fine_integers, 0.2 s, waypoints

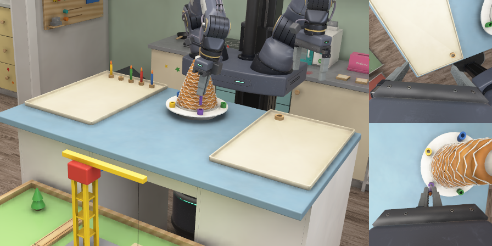R 540 85 114, 0 -18 -98, -100 0 0, 9. L 432 401 218, 0 0 -100, -50 -87 0, 110. Base. Camera 2039 865 704, -80 -45 -39, -50 86 5
54004,8460,11402,21278,-21260,1916,860,43227,40121,21805,-30343,8135,-28,10964,0,0,0

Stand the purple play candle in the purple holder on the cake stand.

53858,8516,10740,21322,-21207,1915,583,43252,40119,21778,-30347,8138,-25,10964,3,6,0
